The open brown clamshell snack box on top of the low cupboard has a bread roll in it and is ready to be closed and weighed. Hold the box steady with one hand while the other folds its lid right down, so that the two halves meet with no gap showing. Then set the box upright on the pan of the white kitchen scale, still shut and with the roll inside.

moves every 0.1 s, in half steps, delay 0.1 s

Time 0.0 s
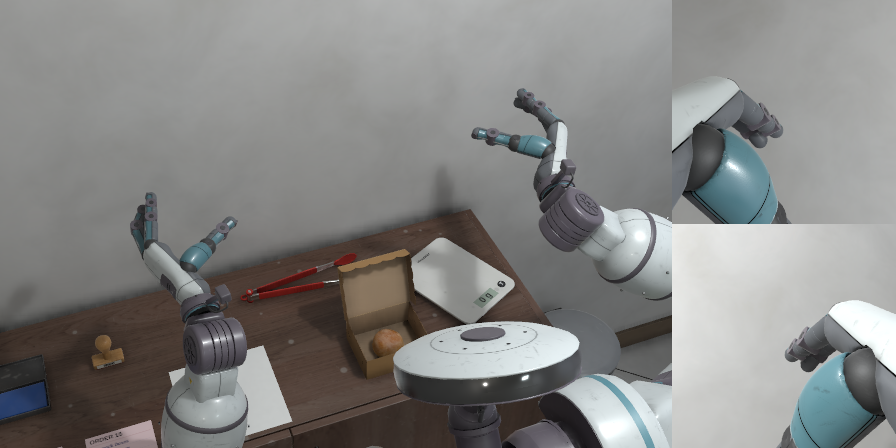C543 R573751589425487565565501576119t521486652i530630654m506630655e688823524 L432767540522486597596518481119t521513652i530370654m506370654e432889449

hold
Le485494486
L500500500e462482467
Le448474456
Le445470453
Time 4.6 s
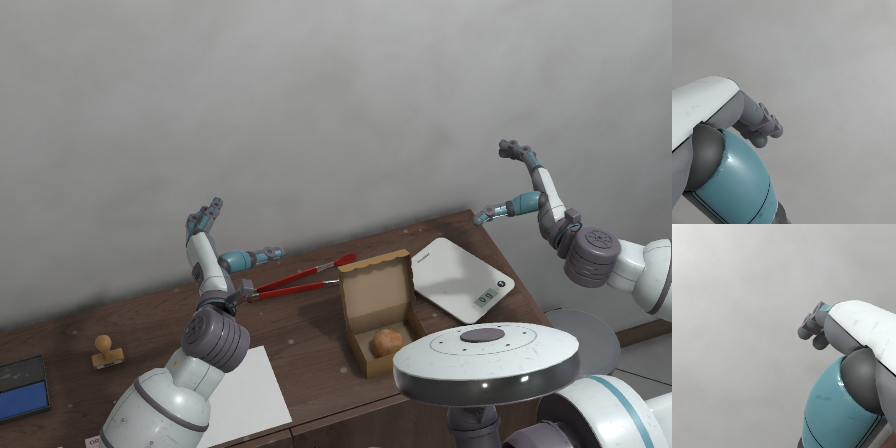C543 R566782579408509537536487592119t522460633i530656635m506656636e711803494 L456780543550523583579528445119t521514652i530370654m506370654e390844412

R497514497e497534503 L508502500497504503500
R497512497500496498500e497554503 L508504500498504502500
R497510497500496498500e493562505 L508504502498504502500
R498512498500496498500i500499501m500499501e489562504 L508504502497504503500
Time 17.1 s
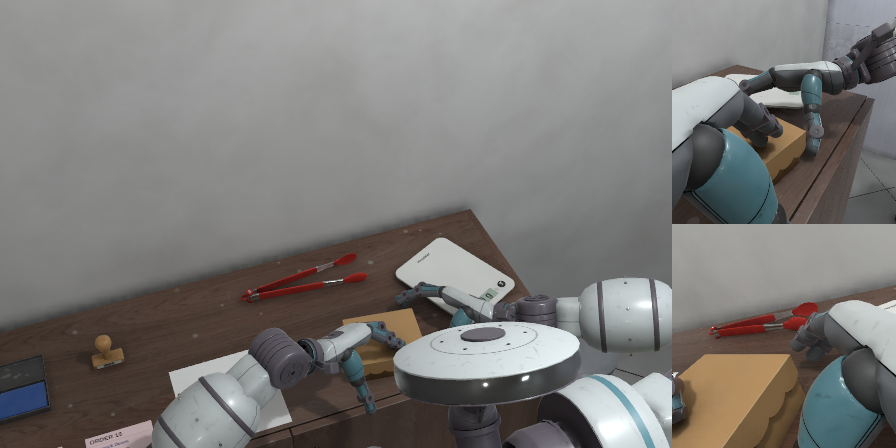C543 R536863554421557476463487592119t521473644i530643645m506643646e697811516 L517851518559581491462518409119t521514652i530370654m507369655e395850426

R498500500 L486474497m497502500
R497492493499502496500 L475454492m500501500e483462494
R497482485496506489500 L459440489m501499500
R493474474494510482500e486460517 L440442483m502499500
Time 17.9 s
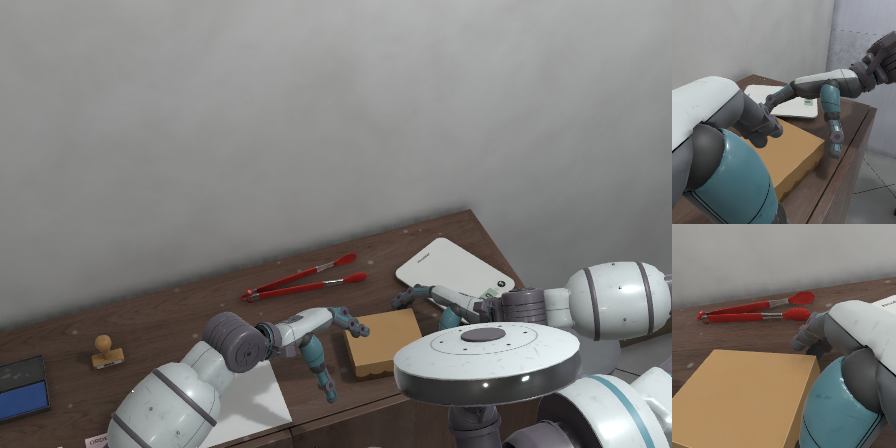C543 R528857546435573479474504596119t521473644i530643645m506643646e687800528 L493831511558581490462516409119t521514652i530370654m506370655e386831408

R438504484493510476500t500501501i500499501m500499501 L436468482
R449504489494508482500t500502501i500499500m501500500 L452478487
R467502493497506487500t500504502i500497501m500499500 L467484491
R484500499t500502502i500498502m500498502 L485492495
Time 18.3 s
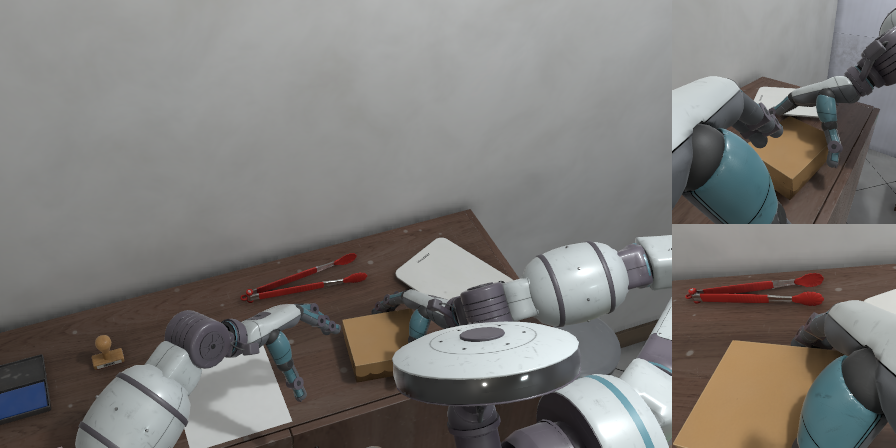C543 R520858544442579480480511597119t521475645i530641646m506643647e670794542 L484827509558581490462516409119t521514652i530370654m506370655e385824399

Rt500501500i500500501m500499500
R500500500t500503501i500498501m500498501
Rt500501500i500498501m500498501
Rt500502502i500495503m500496503
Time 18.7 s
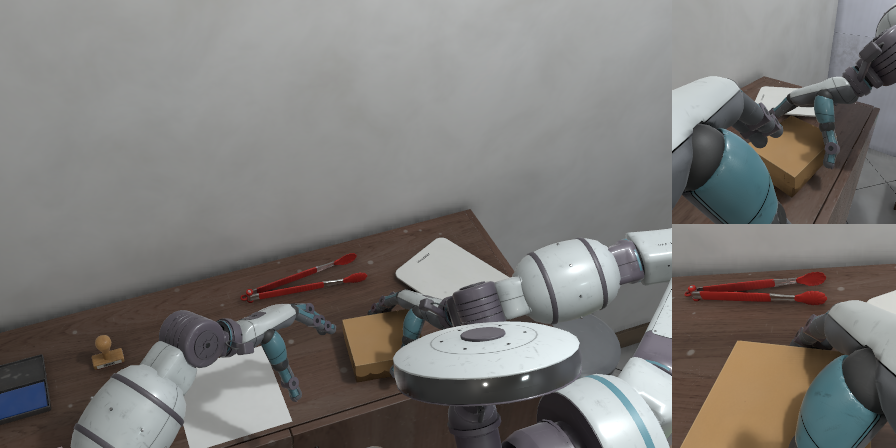C543 R519858544443579480480511597119t521478646i529639647m506640648e668793543 L484827509558581490462516409119t521514652i530370654m506370655e385824398

R500500500m500496503 L500500500
Rt500502502i500495503m500496503
Rt500503502i500495503m500496503
Rt500505503i500495503m500495503
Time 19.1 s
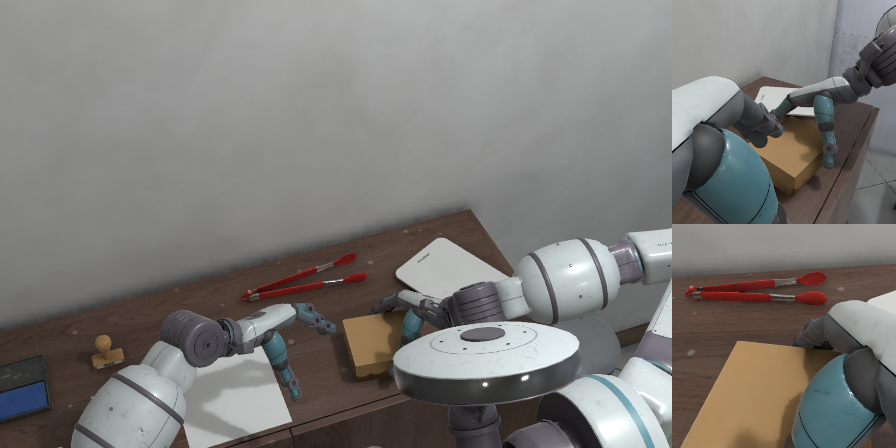C543 R519858544443579480480511597119t521480648i529634651m506635652e668794543 L484827509558581490462516409119t521514652i530370654m506370655e385824398

Rt500505503i500495503m500495503
Rt500505503m500494502
Rt500500499i500499500m500495501
Rm500495500
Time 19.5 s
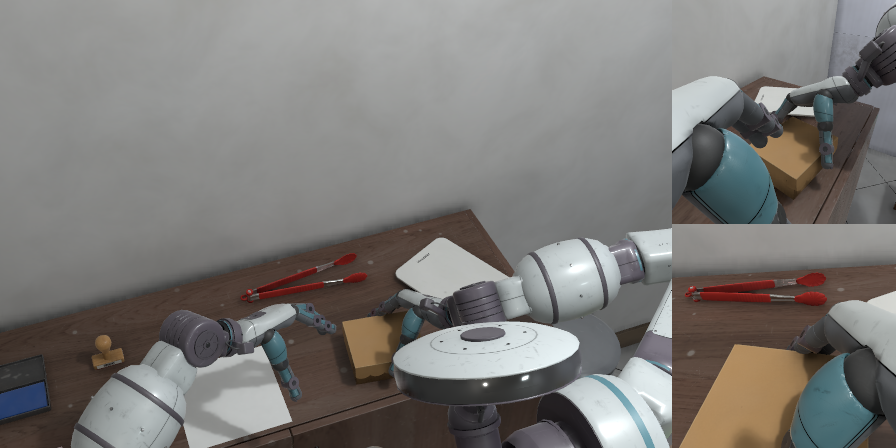C543 R519858544443579480480511597119t521479649i530633652m506629655e668793543 L484827509558581490462516409119t521514652i530370654m506370655e385824398

Rt500502500m500495500
R500502498498500500500m500495500
Rm500495500
Rm500495500
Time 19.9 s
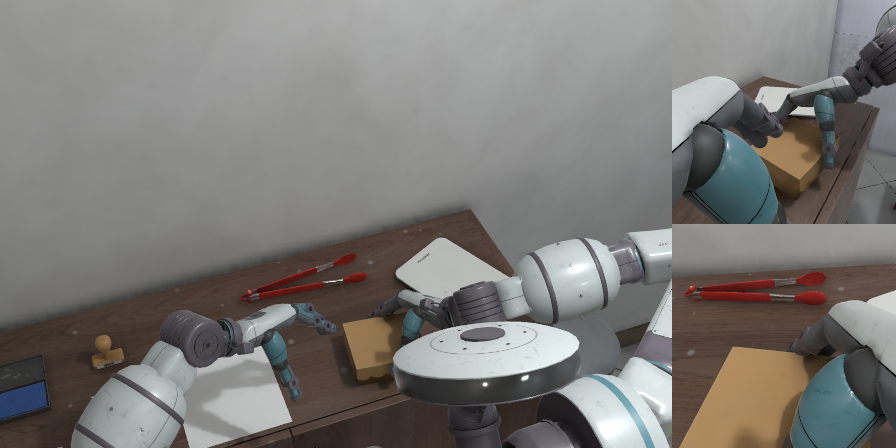C543 R519858544443579480480511597119t521478648i530632653m506624654e668793543 L484827509558581490462516409119t521514652i530370654m506370655e385824398

Rt500506502i500496502m500499500
Rt500510503i500493502m500499500
Rt500513504i500492503m500498501
Rt499510503m500495501
Rt499508502m500493501 L500500502
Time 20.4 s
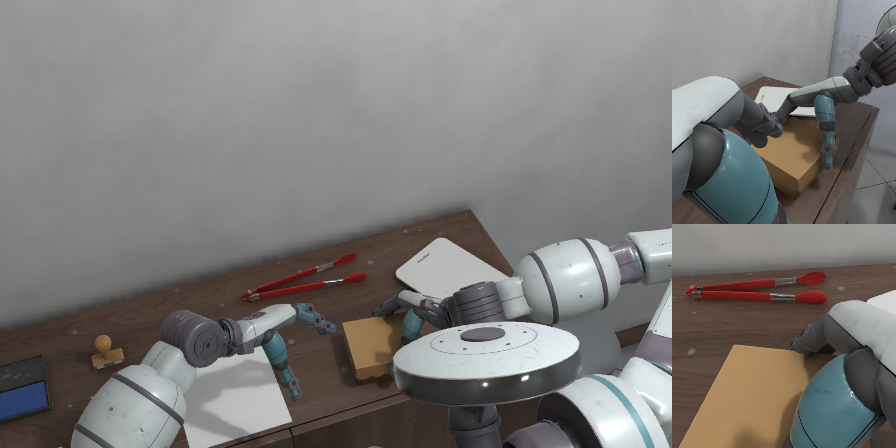C543 R519858544443579480480511597119t522482650i531631653m506626654e668793543 L484827508558581490462516409119t521514652i530370654m506370655e385824398

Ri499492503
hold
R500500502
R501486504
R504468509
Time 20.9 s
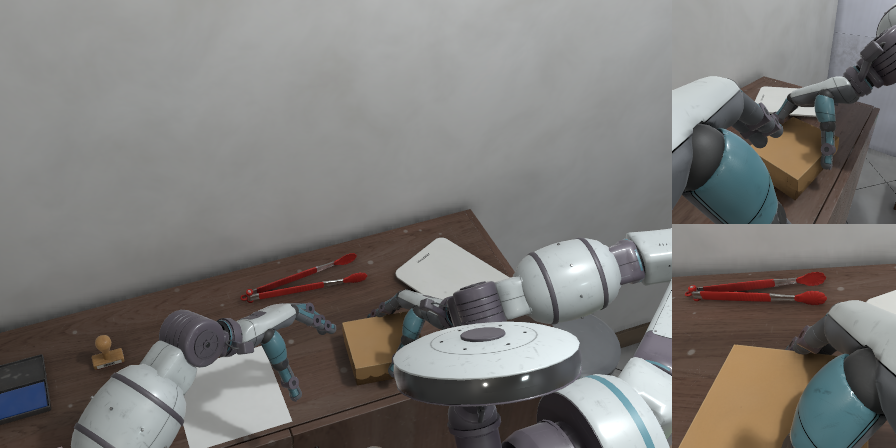C543 R519858544443579480480511597119t522482650i531633653m506625655e669793543 L484827509558581490462516409119t521514652i530370654m506370655e385824398

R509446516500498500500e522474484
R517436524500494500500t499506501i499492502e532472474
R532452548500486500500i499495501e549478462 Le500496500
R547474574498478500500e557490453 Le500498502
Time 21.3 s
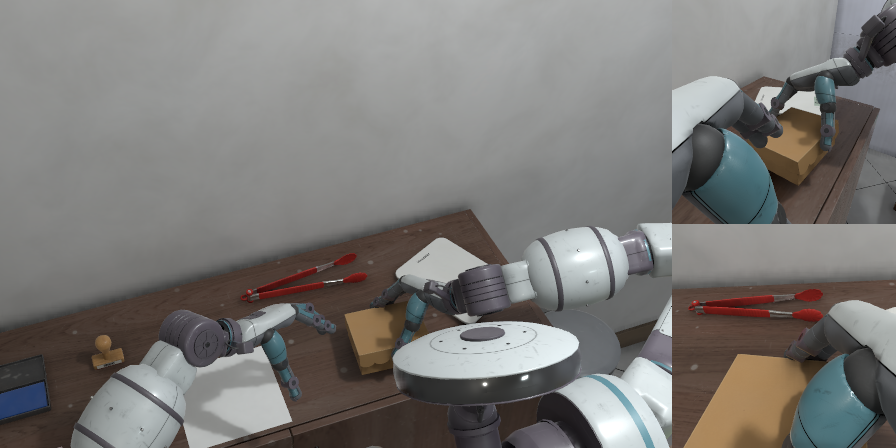C543 R522846549444579478477511597119t522485651i530626655m506624655e675787537 L483827509558581490462516409119t521514652i530370654m506370655e385823398

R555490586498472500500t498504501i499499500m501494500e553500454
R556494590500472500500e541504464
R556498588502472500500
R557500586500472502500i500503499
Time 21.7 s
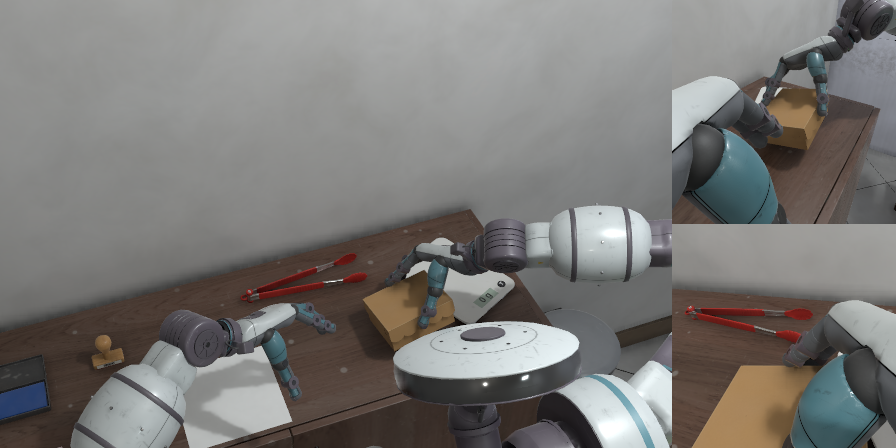C543 R534844567450580466458512590118t521485651i530622656m506624655e684788529 L484827509558581490462516409119t521514652i530370654m506370655e385823398

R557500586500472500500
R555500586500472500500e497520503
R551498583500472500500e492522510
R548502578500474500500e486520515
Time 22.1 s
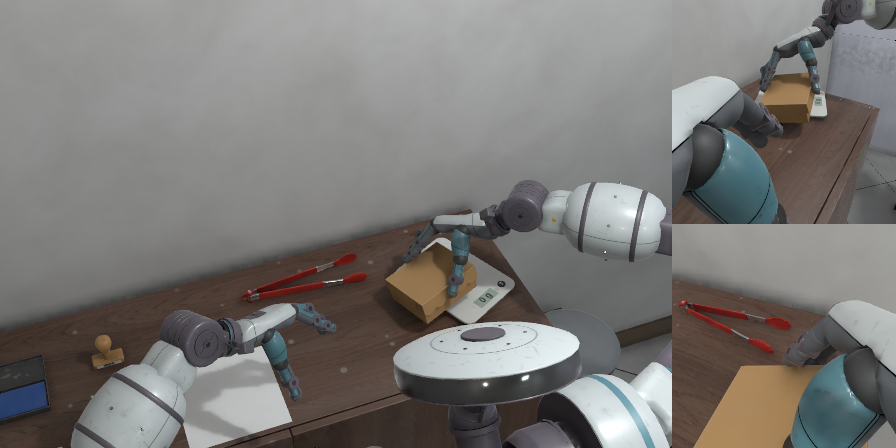C543 R547844585457579456441512580118t521486651i530623656m506625654e684791530 L484827509558581490462516409119t521514652i530370654m506370655e385823398

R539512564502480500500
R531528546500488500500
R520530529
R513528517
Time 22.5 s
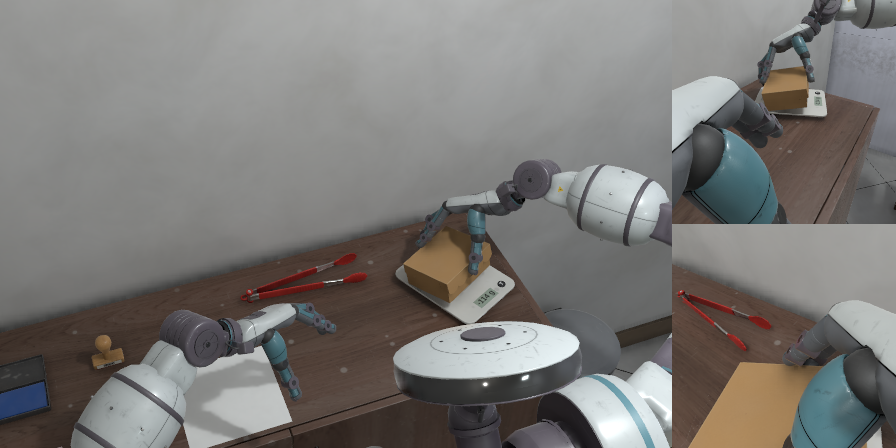C543 R555847597463579451431511571119t522485651i530624655m507624654e682794533 L484827509558581490462516409119t521514652i530370654m506370655e385823398

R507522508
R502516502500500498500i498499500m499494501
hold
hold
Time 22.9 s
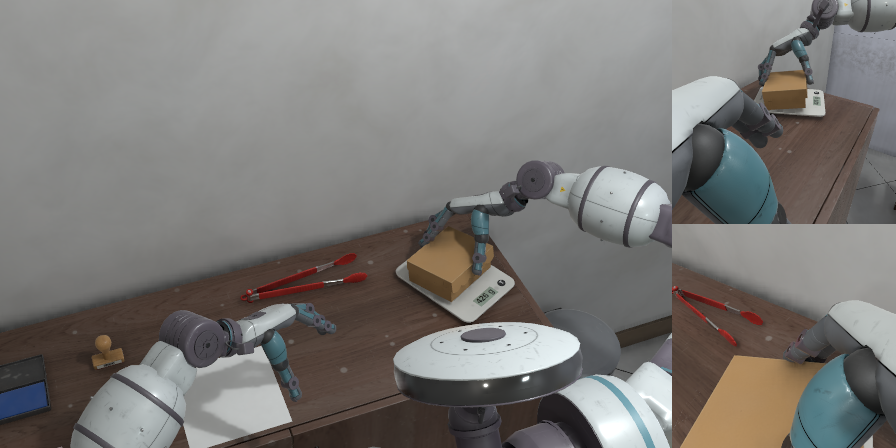C543 R557849599462579452431510571119t523484651i531626655m507624654e682795533 L484827509558581490462516409119t521514652i530370654m506370655e385823398

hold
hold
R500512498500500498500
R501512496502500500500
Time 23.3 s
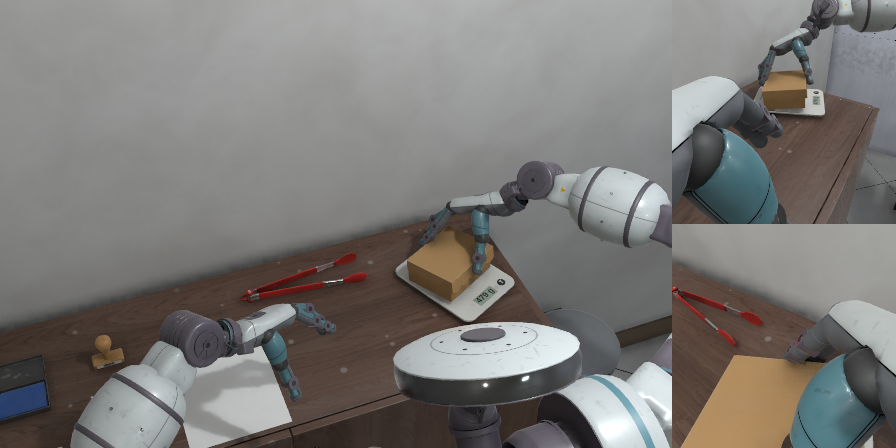C543 R557849599462579453431509571119t522484651i531626655m507624655e682795532 L484827509558581490462516409119t521514652i530370654m506370655e385823398

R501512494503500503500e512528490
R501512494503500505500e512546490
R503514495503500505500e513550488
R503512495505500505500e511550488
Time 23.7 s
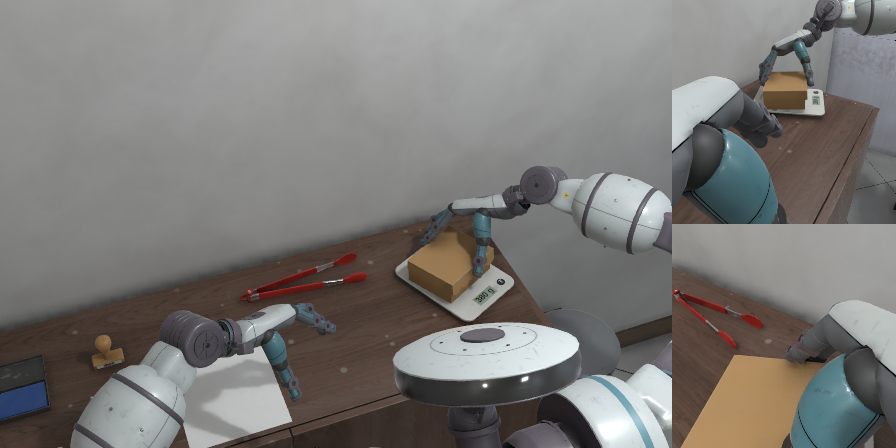C543 R557850598458580457430502572119t522484651i530626655m506624655e685803530 L484827509558581490462516409119t521514652i530370654m506370655e385823398

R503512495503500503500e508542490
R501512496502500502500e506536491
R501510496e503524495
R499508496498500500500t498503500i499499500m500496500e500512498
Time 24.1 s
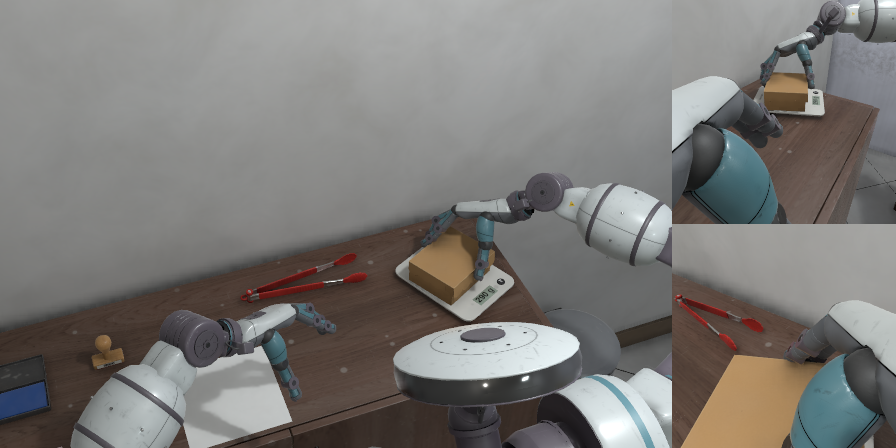C543 R558851598455580459430497572119t522484651i530627655m506624655e687810527 L484827509558581490462516409119t521514652i530370654m506370655e385823398

R498512498t499501500i500499500m500498500
R498514498498500498500t500499500i500501500m500501500
R498512498
Ri499502499m500502500
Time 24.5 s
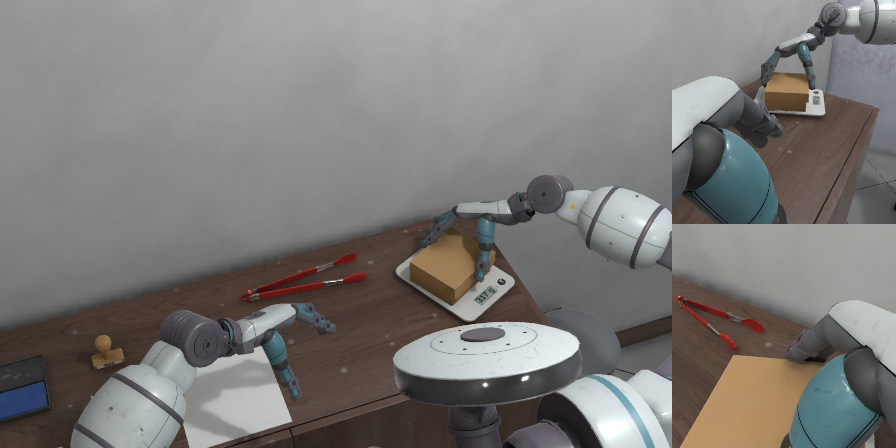C543 R558852598455580459430498572119t522481650i531627655m506625655e687811527 L484827509558581490462516409119t521514652i530370654m506370655e385823398

Rt499501500i499502499m500502500
Rt499499500i499504499m500503500
Rt499497499i499507497m500507499
Rt499496498i499513493m500509497
